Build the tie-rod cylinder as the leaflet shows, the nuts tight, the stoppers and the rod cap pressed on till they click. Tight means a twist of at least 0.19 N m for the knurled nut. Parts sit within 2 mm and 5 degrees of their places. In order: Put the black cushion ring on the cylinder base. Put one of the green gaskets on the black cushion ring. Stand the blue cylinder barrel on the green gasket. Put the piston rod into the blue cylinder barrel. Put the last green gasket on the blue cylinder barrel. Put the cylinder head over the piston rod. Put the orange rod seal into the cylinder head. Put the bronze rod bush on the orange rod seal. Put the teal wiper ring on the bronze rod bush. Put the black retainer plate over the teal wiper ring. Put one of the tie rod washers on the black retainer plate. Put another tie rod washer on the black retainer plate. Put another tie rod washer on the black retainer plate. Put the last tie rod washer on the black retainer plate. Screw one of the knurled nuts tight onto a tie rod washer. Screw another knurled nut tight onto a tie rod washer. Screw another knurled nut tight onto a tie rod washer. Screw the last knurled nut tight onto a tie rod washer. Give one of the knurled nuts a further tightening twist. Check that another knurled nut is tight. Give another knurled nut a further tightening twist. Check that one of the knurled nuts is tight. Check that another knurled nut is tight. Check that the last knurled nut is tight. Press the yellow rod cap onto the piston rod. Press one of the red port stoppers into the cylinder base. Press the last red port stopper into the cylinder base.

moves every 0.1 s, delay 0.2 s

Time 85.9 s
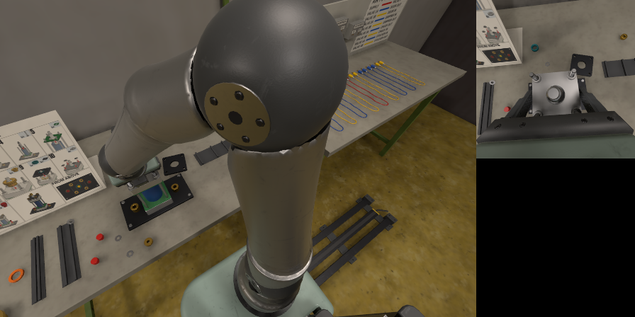C551 R429625341473586543585500553090e507515285

hold
R500502500500500500514
R500502500500500500507
hold
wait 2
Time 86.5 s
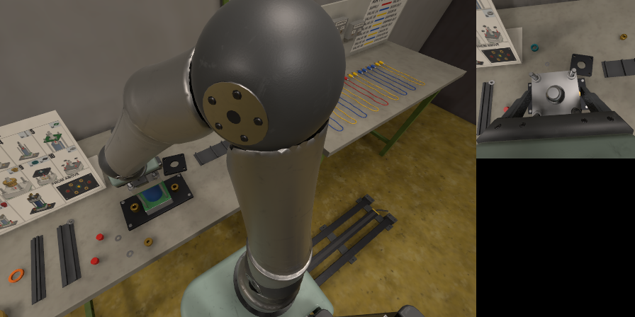C551 R429625341473586544585500553097e507515285

hold
R502495497
R504487494
R508475488
R510467483
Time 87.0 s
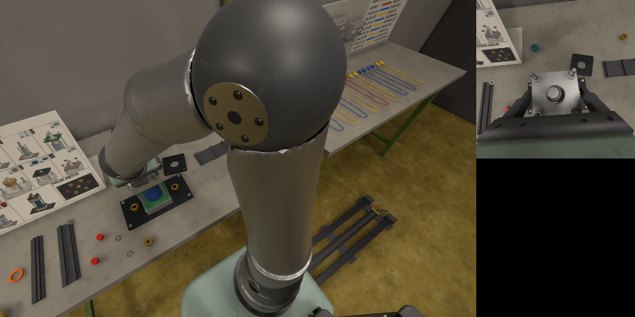C551 R430625340473586543585500553097e507515284

R508467480
R500472479499500500500
R484483475498500498500
R469494471496500497500
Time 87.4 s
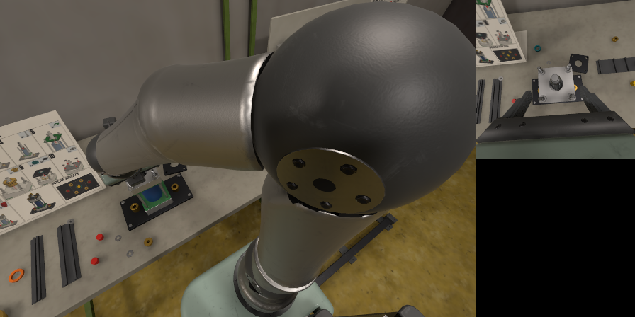C551 R433612334473586544585500553097e517514272

R460503471495500497500
R457508471494500496460
R456512472493500496460
R456515474493500496461
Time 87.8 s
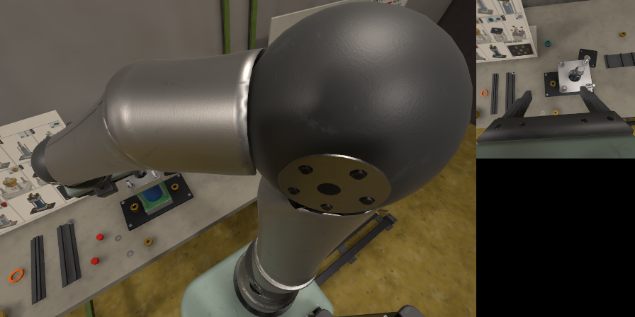C551 R422608322476589539585500553097e513514275

R456516475494500496500
R456518475494500497500
R456519476493499497500
R457519477493499496500e453525522
